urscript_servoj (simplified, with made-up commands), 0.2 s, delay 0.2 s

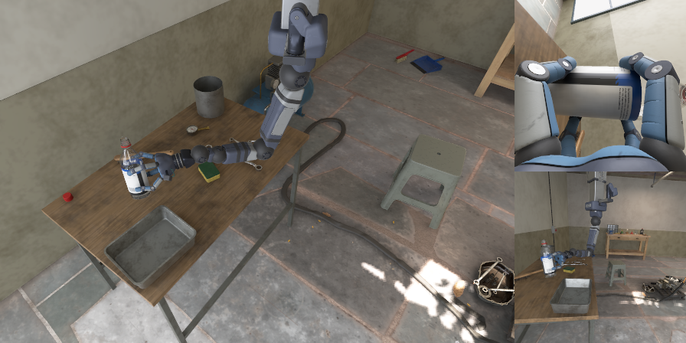R joints 61 14 97 1 -25 59, 304 -547 974, 48 -87 -7, -73 -45 52, 89, tips 0 -56 146, 51 -5 146, -4 49 146, -52 5 146. Torso joints 325. Base. Camera 1064 21 1892, -67 -10 -73, -14 99 0
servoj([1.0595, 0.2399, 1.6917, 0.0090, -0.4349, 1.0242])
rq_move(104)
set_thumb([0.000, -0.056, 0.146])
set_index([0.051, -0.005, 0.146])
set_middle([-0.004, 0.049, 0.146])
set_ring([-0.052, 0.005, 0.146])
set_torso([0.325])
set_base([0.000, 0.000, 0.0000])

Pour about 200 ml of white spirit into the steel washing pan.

servoj([0.9031, 0.2047, 1.7254, 0.0024, -0.4158, 1.2137])
rq_move(129)
set_thumb([0.000, -0.039, 0.144])
set_index([0.031, 0.000, 0.142])
set_middle([0.000, 0.026, 0.141])
set_ring([-0.027, 0.000, 0.141])
